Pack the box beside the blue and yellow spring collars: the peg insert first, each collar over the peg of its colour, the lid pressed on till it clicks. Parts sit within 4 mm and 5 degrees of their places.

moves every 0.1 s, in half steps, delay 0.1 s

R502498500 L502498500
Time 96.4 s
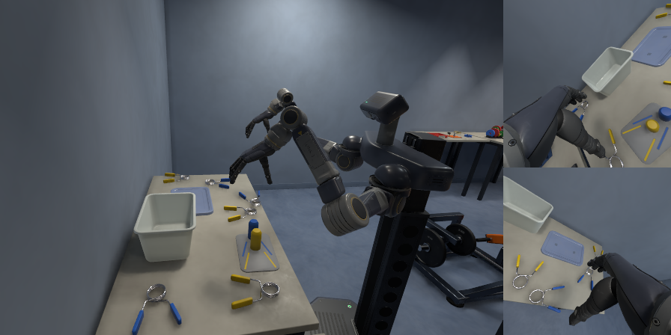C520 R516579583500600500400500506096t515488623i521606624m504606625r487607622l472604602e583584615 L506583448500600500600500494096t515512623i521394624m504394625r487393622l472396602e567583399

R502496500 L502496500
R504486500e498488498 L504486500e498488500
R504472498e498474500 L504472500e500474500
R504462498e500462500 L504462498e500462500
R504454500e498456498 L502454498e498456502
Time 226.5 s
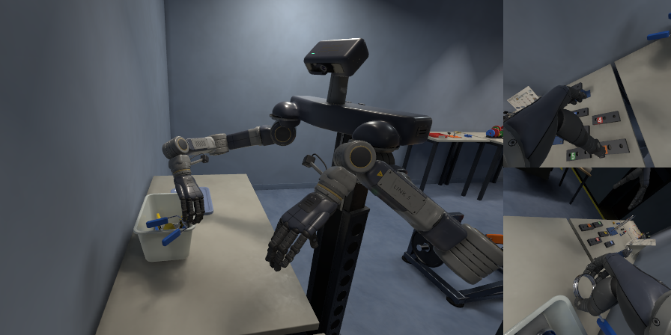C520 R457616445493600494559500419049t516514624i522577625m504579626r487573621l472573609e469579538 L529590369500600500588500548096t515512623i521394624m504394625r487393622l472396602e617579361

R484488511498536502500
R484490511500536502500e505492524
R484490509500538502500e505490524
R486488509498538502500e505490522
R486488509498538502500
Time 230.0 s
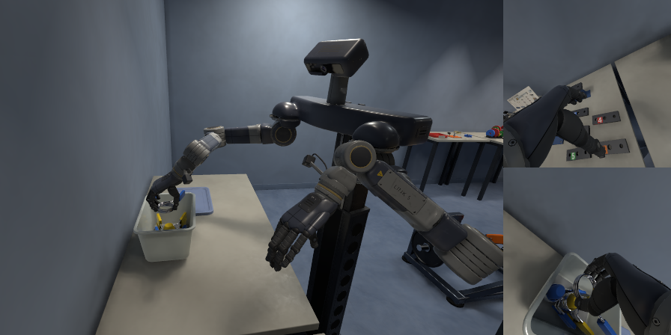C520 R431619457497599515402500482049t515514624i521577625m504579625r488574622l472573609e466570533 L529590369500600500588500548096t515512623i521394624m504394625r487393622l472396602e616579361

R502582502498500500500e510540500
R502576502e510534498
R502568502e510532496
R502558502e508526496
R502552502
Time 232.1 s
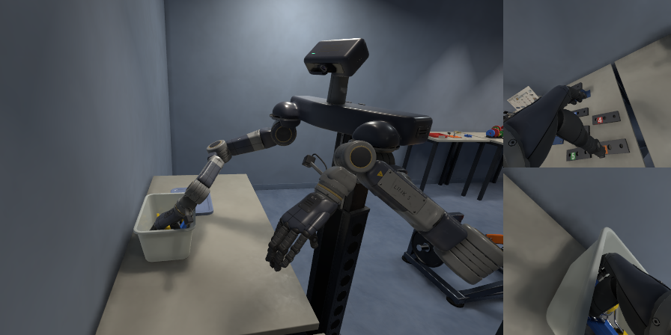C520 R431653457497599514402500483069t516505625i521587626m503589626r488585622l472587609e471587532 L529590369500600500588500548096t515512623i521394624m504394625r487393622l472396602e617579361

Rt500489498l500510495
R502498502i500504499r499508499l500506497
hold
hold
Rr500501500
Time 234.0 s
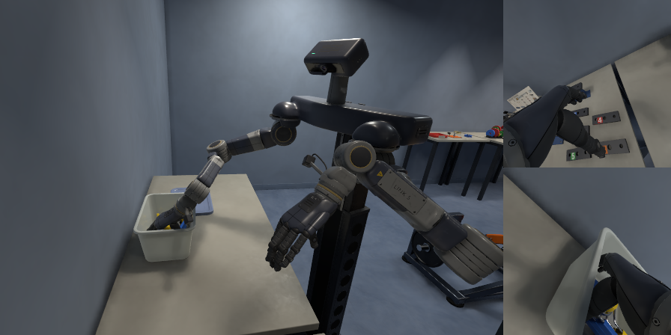C520 R431652457497599514402500483096t515487623i521605624m504607625r487607621l472604602e471587532 L529590369500600500588500548096t515512623i521394624m504394625r487393622l472396602e617579361

R502440502e488468505
R502426502e488466507
R502418502e488464505
R502416502e488462501
R500422500e488460499
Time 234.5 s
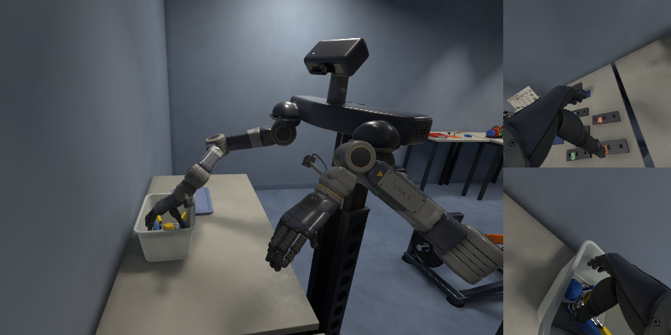C520 R431633457497599514402500483096t515487623i521605624m504607625r487607621l472605602e468577533 L529590369500600500588500548096t515512623i521394624m504394625r487393622l472396602e617579361

R500432500
R502452502
R502478502
hold
hold
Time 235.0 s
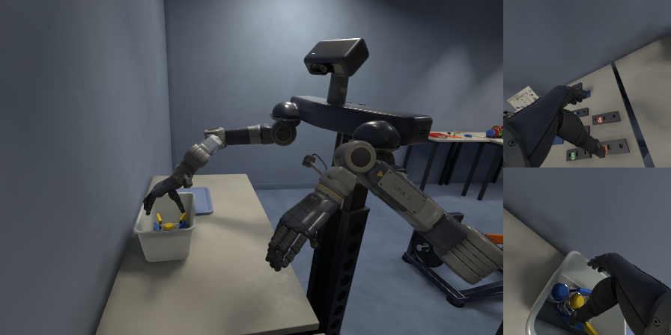C520 R432621457497599514402500483096t515487623i521605624m504607625r487607621l472605602e466572533 L529590369500600500588500548096t515512623i521394624m504394625r487393622l472396602e617579361

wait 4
R502502502
hold
hold
R500498502
hold
hold
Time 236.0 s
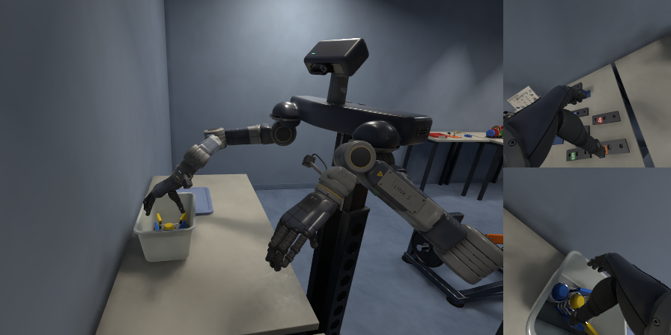C520 R431621457497599514402500483096t515487623i521605624m504607625r487607621l472605602e466572533 L529590369500600500588500548096t515512623i521394624m504394625r487393622l472396602e617579361

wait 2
B500499500
B499494497
B498485493
B496474488
B494464483
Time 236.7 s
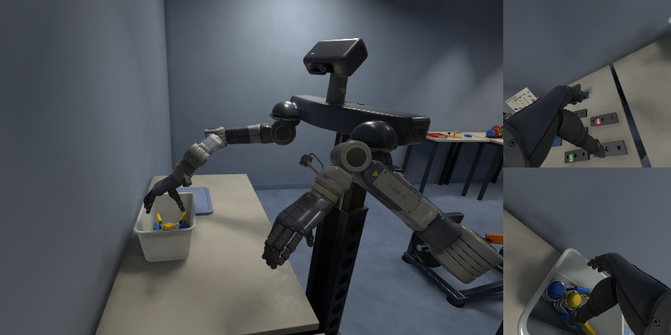C520 R430621462497599515401500484096t515487623i521605624m504607625r487607621l472605602e466572537 L527591373500600501588500547096t515512623i521394624m504394625r487393622l472396602e614579363

B493455479
B492448476
B491443473
B490440471
B489437470
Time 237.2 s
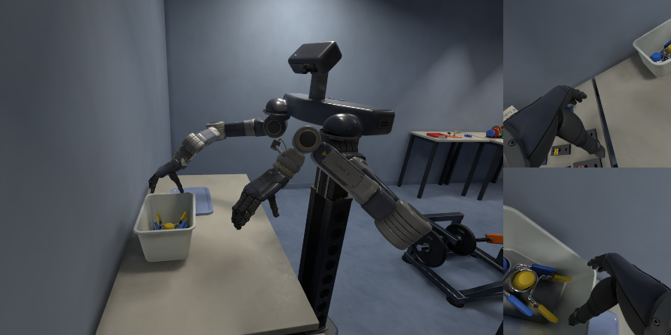C520 R418621509499599515400500494096t515487623i521605624m504607625r487607621l472605602e462572581 L506590410500600500593500538096t515512623i521394624m504394625r487393622l472396602e591579392

B489436470
B489436470
B490439471
B490443473
B491449476
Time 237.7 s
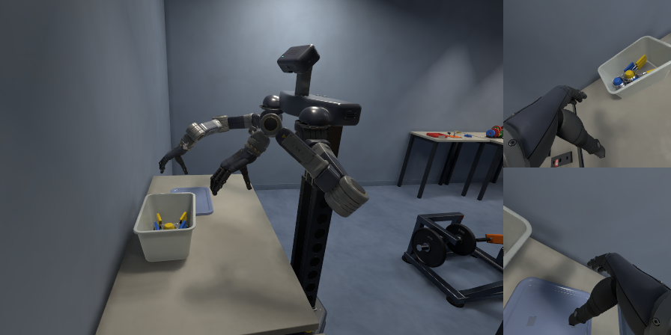C520 R412621557501599514400500505096t515487623i521605624m504607625r487607621l472605602e463572619 L489590450500600500596500528096t515512623i521394624m504394625r487393622l472396602e574579419

B493455479
B495464483
B496473487
B497483492
B499493497
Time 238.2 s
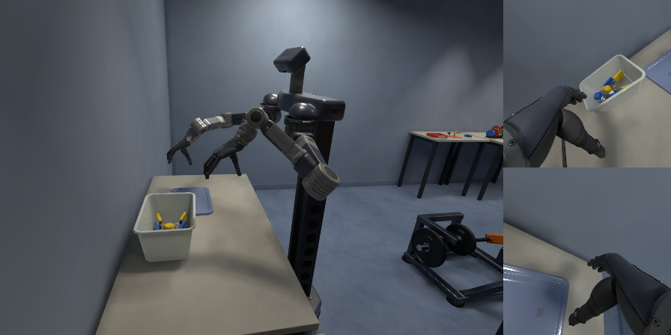C520 R411621589502599514401500512096t515487623i521605624m504607625r487607621l472605602e467572651 L480590477500600500598500521096t515512623i521394624m504394625r487393622l472396602e561579443

hold
hold
hold
hold
hold
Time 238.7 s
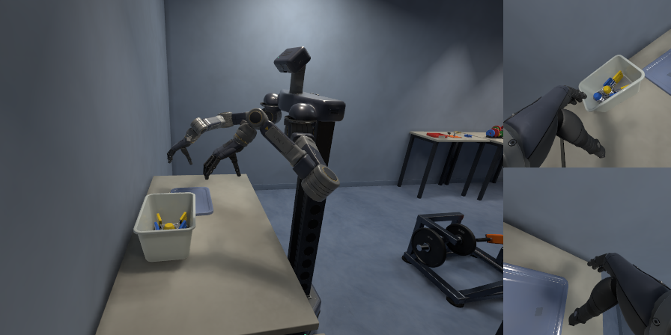C520 R411621588502599515401500512096t515487623i521605624m504607625r487607621l472605602e467572652 L480590476500600501598500521096t515512623i521394624m504394625r487393622l472396602e561579443

hold
hold
hold
hold
hold
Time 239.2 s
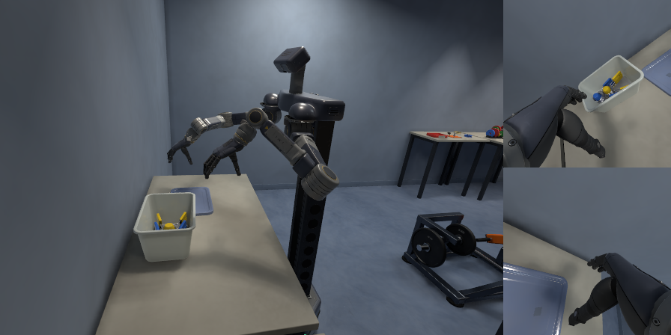C520 R411621588502599515401500512096t515487623i521605624m504607625r487607621l472605602e467572652 L480590476500600500598500521096t515512623i521394624m504394625r487393622l472396602e561579443

hold
hold
hold
hold
R507526522498494500500
R512554543496486502500
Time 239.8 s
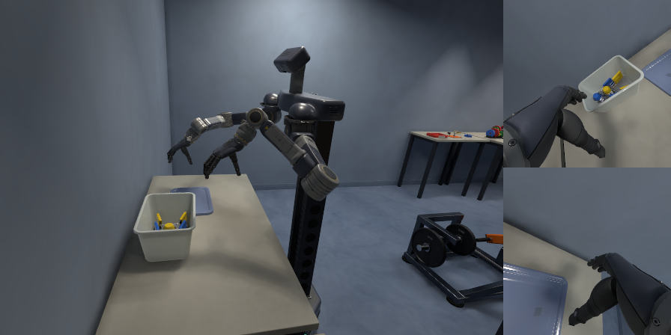C520 R411622589501599514401500511096t515487623i521605624m504607625r487607621l472605602e468574654 L480590476500600500598500521096t515512623i521394624m504394625r487393622l472396602e561579443

R517570559496482502500e555534566
R517578565496480502500e563532565
R517582565494478500500e569534559
R517584561494480500500e568534551
R515582557496482502500e560528539
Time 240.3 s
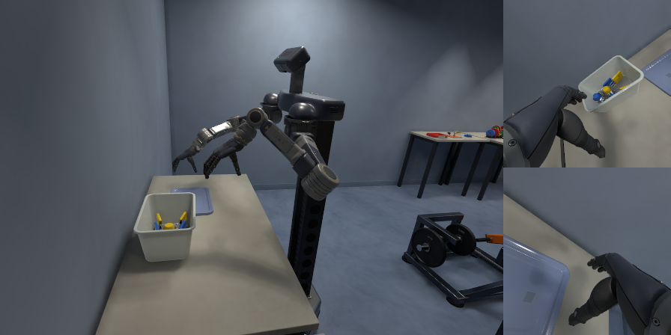C520 R415641603498599511400499494096t515487623i521605624m504607625r487607621l472605602e482581668 L480590477500600500598500521096t515512623i521394624m504394625r487393622l472396602e561579443

R514578549496484502500e551524528
R510566536496488500500
R507552522498492500500 L500502504
R504528510 L487516525494500500500
L472530547486498499500
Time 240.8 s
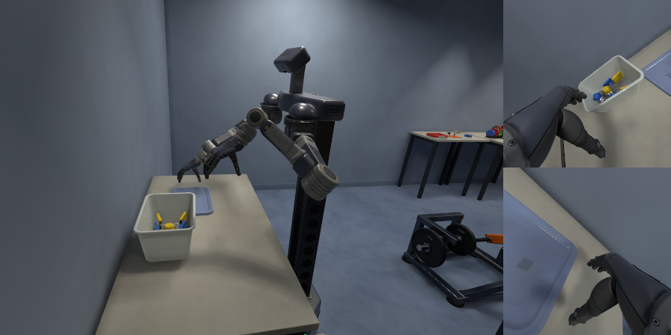C520 R418661615496600507402498481096t515487623i521605624m504607625r487607621l472605602e495588674 L480590477500600500598500521096t515512623i521394624m504394625r487393622l472396602e561580443

L461540564482498497500
L455546572480498497500
L453548576478498497500e369476518
R502498502 L453548576478496497500e363478532
L453548576480498499500e370488550
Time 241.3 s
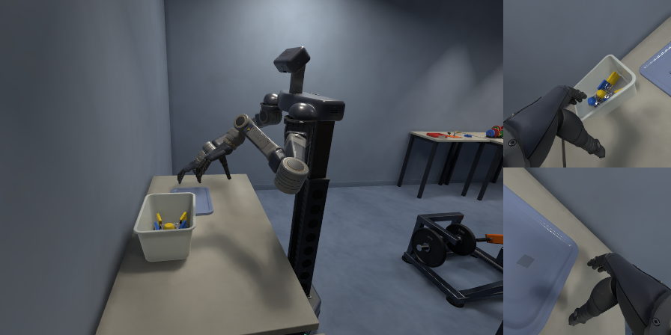C520 R417662615496600507402498481096t515487623i521605624m504607625r487607621l472605602e495589674 L468603495504598481597501523096t515512623i521394624m504394625r487393622l472396602e526573446

L455550576480498497500e377496566
L455550576480498497500e385500579
L453550576480498497500
L453550576480498497500
L455552576480500497500
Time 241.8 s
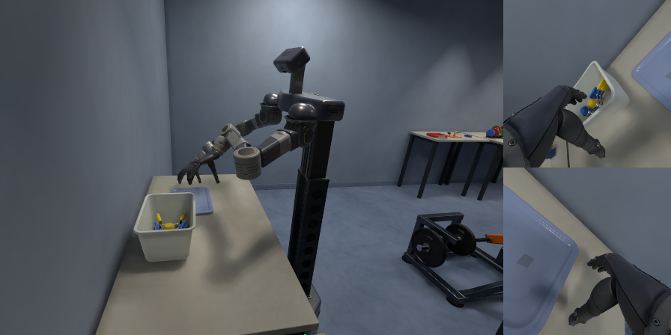C520 R418662615496600507402498481096t515487623i521605624m504607625r487607621l472605602e495589675 L454617515508592462597503525096t515512623i521394624m504394625r487393622l472396602e496574469

L457554572480500497500e439510603
L457558568480498495500e451510602
L459568560480498497500e464520600
L462578548482500497500e478528593
R502498498 L471586525484500497500e493534572
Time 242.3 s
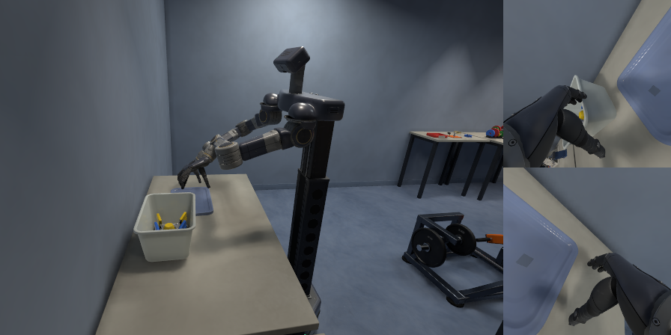C520 R418662616496600507402498481096t515487623i521605624m504607625r487607621l472605602e495589675 L441634533512582444596504526096t515512623i521394624m504394625r487393622l472396602e483579498

L482592503488500499500e504538552
L495588482494500498500e511538522
L505578468498500500500e514534497
L508560464
L509542470
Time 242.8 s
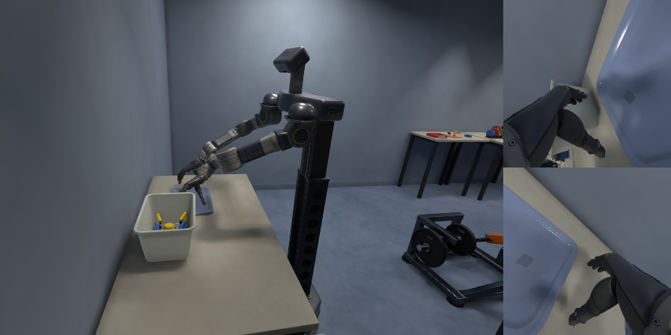C520 R418662615496600507402498481096t515487623i521605624m504607625r487607621l472605602e495589674 L438656532514576437596504527096t515512623i521394624m504394625r487393622l472396602e485587504

L505522482500502500500
hold
hold
hold
hold
